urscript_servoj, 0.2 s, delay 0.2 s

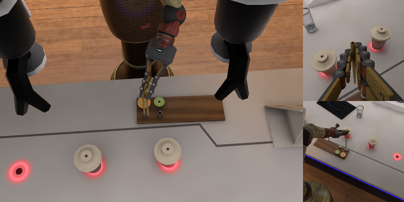R joints -3 -8 69 81 -107 37 -43, 688 -119 1202, 66 -54 -53, -64 -77 -1, 6. Torso joints 426. Camera 1152 -217 2049, -45 11 -89, 27 96 -2
servoj([-0.0590, -0.1334, 1.1990, 1.4149, -1.8630, 0.6421, -0.7492])
rq_move(243)
set_torso([0.426])

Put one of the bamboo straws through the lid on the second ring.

servoj([0.0826, -0.0042, 1.0810, 1.3217, -1.7926, 0.6031, -0.8741])
rq_move(255)
